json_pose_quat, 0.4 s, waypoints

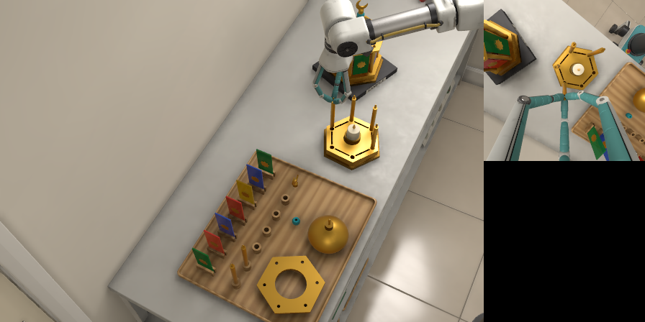R 547 -466 1020, -1 0 -100, 0 100 0, 1, tips 0 -6 199, 7 4 199, -5 3 199. Base. Camera 268 535 2274, 28 -48 -83, -91 -40 -8
{"arm": {"position": [0.547, -0.466, 1.020], "rotation": [0.003, -0.002, -1.000, 0.001], "gripper": 0.001, "thumb": [0.000, -0.006, 0.199], "index": [0.007, 0.004, 0.199], "middle": [-0.005, 0.003, 0.199]}, "base": [0.000, 0.000, 0.000]}

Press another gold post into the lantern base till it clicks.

{"arm": {"position": [0.547, -0.466, 1.010], "rotation": [0.003, -0.003, -1.000, -0.004], "gripper": 0.000, "thumb": [0.000, 0.003, 0.195], "index": [-0.006, -0.004, 0.193], "middle": [0.008, -0.004, 0.194]}, "base": [0.000, 0.001, 0.000]}
